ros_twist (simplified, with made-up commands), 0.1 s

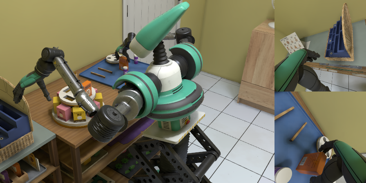R 638 -410 848, 0 -34 -94, 100 2 0, 75, tips 14 2 124, 24 92 125, 7 92 125, -10 40 66, -21 40 60. L 360 490 1087, -1 0 -100, -81 -59 1, 96, tips 15 12 123, 21 -106 124, 4 -106 125, -13 -107 122, -28 -104 102. Base. Camera -585 1079 1753, 51 -69 -52, -80 -60 2

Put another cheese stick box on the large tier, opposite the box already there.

right_twist: {linear: {x: 0.007, y: -0.001, z: -0.006}, angular: {x: 0.00, y: 0.00, z: 0.00}}
right_gripper: {position: 0.075}
right_thumb: {thumb_x: 0.000, thumb_y: 0.000, thumb_z: 0.000}
right_index: {index_x: 0.000, index_y: 0.000, index_z: 0.000}
right_middle: {middle_x: 0.000, middle_y: 0.000, middle_z: 0.000}
right_ring: {ring_x: 0.000, ring_y: 0.000, ring_z: 0.000}
right_little: {little_x: 0.000, little_y: 0.000, little_z: 0.000}
left_twist: {linear: {x: 0.000, y: 0.000, z: 0.000}, angular: {x: 0.00, y: 0.00, z: 0.00}}
left_gripper: {position: 0.096}
left_thumb: {thumb_x: 0.000, thumb_y: 0.000, thumb_z: 0.000}
left_index: {index_x: 0.000, index_y: 0.000, index_z: 0.000}
left_middle: {middle_x: 0.000, middle_y: 0.000, middle_z: 0.000}
left_ring: {ring_x: 0.000, ring_y: 0.000, ring_z: 0.000}
left_little: {little_x: 0.000, little_y: 0.000, little_z: 0.000}
cmd_vel: {linear: {x: 0.000, y: 0.000}, angular: {z: 0.00}}
